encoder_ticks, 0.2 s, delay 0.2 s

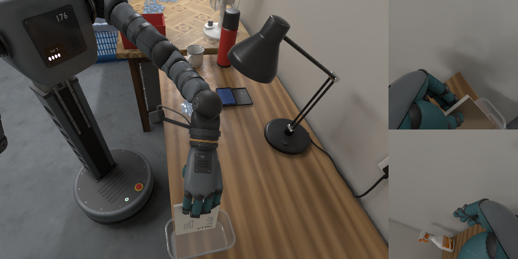R joints -8 15 56 134 -104 65 -110, 389 -323 335, 70 71 8, 71 -68 -17, 96, tips 15 -12 123, 21 106 124, 4 106 125, -13 107 122, -28 104 102. L joints 68 1 -48 46 69 -56 -25, 600 -90 174, 5 -24 -97, -59 78 -22, 0, tips 16 -41 123, 21 -57 126, 5 -56 125, -12 -53 122, -28 -53 109. Torso joints 694. Camera 703 -243 652, -35 54 -76, 81 59 4
1960,2220,2681,3576,867,2790,798,96,15,-12,123,21,106,124,4,106,125,-13,107,122,-28,104,102,2826,2054,1497,2570,2839,1411,1769,0,16,-41,123,21,-57,126,5,-56,125,-12,-53,122,-28,-53,109,694

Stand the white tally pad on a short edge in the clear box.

1960,2221,2681,3576,867,2790,798,96,15,-12,123,21,106,124,4,106,125,-13,107,122,-28,104,102,2784,2071,1493,2602,2824,1432,1771,0,15,-73,106,19,-26,109,5,-45,119,-12,-47,119,-28,-53,109,694
